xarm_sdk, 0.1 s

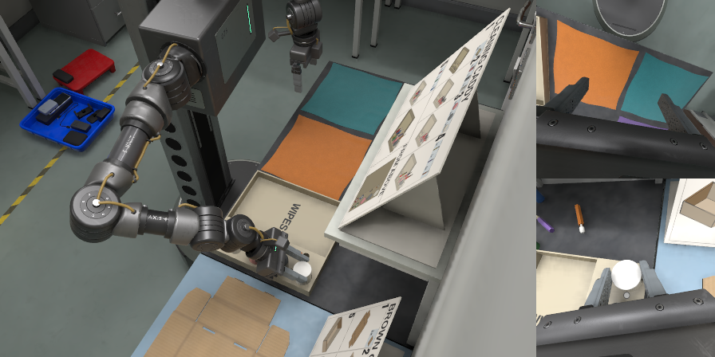R 490 -470 73, 69 19 -70, 26 -96 0, 44. L 313 41 215, 0 0 -100, 0 100 0, 110. Base. Camera 735 -1025 1253, -29 53 -80, 92 39 -8
right.set_servo_cartesian([490.3, -469.7, 72.9, 179.7, -45.7, 15.5])
right.set_gripper_position(340)
left.set_servo_cartesian([313.0, 41.0, 214.9, -180.0, 0.1, -179.9])
left.set_gripper_position(850)
base.move(0.0, 0.0, 0.0)

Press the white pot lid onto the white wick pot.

right.set_servo_cartesian([492.4, -469.4, 61.9, 179.9, -45.2, 15.5])
right.set_gripper_position(263)
left.set_servo_cartesian([314.5, 40.0, 214.5, -180.0, 0.0, -179.9])
